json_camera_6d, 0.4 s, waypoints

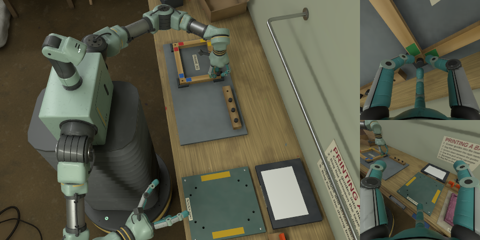R -34 268 1080, 76 -43 49, 54 84 -9, 142, tips 0 -82 147, 71 41 147, -71 41 147. L 183 -225 1641, 6 51 86, -16 -84 51, 27, tips 0 22 147, 19 -11 146, -19 -11 146. Base. Camera 1347, -6 -51 -86
{"right": {"position": [-0.034, 0.268, 1.080], "rotation": [0.373, -0.337, -0.864, 0.539, 0.837, -0.094], "gripper": 0.142, "thumb": [0.000, -0.082, 0.147], "index": [0.071, 0.041, 0.147], "middle": [-0.071, 0.041, 0.147]}, "left": {"position": [0.183, -0.225, 1.641], "rotation": [-0.985, 0.170, -0.030, -0.162, -0.842, 0.514], "gripper": 0.027, "thumb": [0.000, 0.022, 0.147], "index": [0.019, -0.011, 0.146], "middle": [-0.019, -0.011, 0.146]}, "base": [0.000, 0.000, 0.000]}

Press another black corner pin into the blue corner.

{"right": {"position": [-0.034, 0.268, 1.080], "rotation": [0.372, -0.338, -0.865, 0.540, 0.837, -0.095], "gripper": 0.142, "thumb": [0.000, -0.082, 0.147], "index": [0.071, 0.041, 0.147], "middle": [-0.071, 0.041, 0.147]}, "left": {"position": [0.185, -0.238, 1.598], "rotation": [-0.982, 0.190, 0.002, -0.161, -0.838, 0.521], "gripper": 0.027, "thumb": [0.000, 0.021, 0.147], "index": [0.019, -0.011, 0.146], "middle": [-0.019, -0.011, 0.146]}, "base": [0.000, 0.000, 0.000]}
